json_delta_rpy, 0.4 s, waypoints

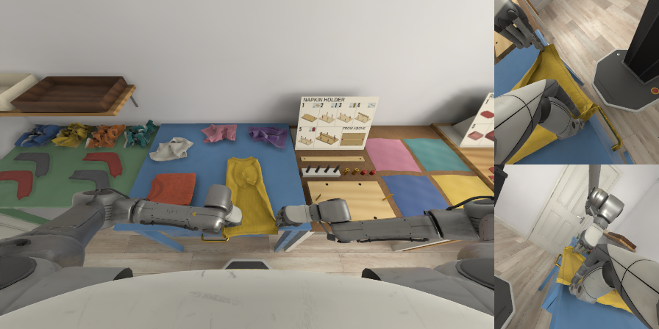R 329 -135 816, 0 40 -92, 7 91 40, 0, tips 17 43 133, 18 58 134, 7 48 68, -11 47 60. L 328 99 811, -2 50 -87, -3 87 50, 0, tips 17 -43 133, 18 -60 134, 7 -48 68, -11 -46 60. Base. Head 0 54. Camera 127 0 1529, 59 0 -81, 0 -100 0

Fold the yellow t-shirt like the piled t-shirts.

{"right": {"position": {"x": 0.2, "y": -0.3, "z": -0.1}, "rotation": {"roll": -0.1, "pitch": 0.1, "yaw": -0.1}, "thumb": {"thumb_x": 1.0, "thumb_y": 13.1, "thumb_z": -5.1}, "index": {"index_x": 2.0, "index_y": -12.0, "index_z": -4.7}, "middle": {"middle_x": 0.0, "middle_y": -0.1, "middle_z": -0.1}, "ring": {"ring_x": 0.0, "ring_y": 0.1, "ring_z": 0.0}}, "left": {"position": {"x": 0.1, "y": -3.0, "z": -2.7}, "thumb": {"thumb_x": 1.0, "thumb_y": -13.1, "thumb_z": -5.1}, "index": {"index_x": 1.8, "index_y": 12.7, "index_z": -5.0}, "middle": {"middle_x": -0.1, "middle_y": -0.1, "middle_z": 0.0}, "ring": {"ring_x": 0.0, "ring_y": 0.3, "ring_z": 0.1}}}
